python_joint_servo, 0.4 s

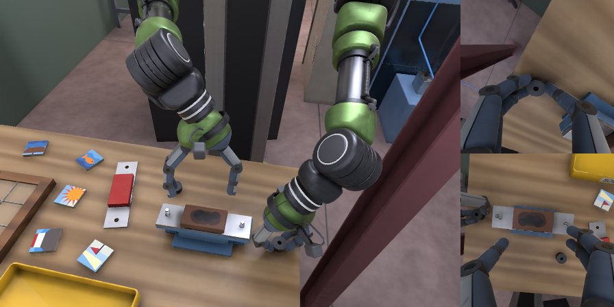R joints -6 -12 103 36 -71 84, 457 -133 111, 33 -7 -94, -3 -100 6, 93, tips 0 -56 145, 12 54 147, -12 55 147. L joints -18 16 57 41 -57 103, 531 14 20, 0 0 -100, 24 -97 0, 20, tips 0 19 145, 12 -17 146, -12 -19 146. Torso joints 841. Base. Camera 788 -119 558, -68 7 -73, 7 100 4
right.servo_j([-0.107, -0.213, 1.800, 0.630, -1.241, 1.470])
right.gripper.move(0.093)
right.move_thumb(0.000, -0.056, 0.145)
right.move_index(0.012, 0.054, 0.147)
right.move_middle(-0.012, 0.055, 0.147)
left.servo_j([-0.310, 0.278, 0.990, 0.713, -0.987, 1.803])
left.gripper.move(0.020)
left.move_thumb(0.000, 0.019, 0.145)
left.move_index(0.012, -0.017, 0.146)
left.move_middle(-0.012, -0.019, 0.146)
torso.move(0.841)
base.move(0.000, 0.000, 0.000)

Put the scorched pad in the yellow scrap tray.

right.servo_j([-0.161, -0.226, 1.793, 0.607, -1.082, 1.530])
right.move_thumb(0.000, -0.055, 0.145)
right.move_index(0.012, 0.055, 0.147)
left.gripper.move(0.005)
left.move_thumb(0.000, 0.009, 0.141)
left.move_index(0.012, -0.009, 0.143)
left.move_middle(-0.012, -0.009, 0.143)
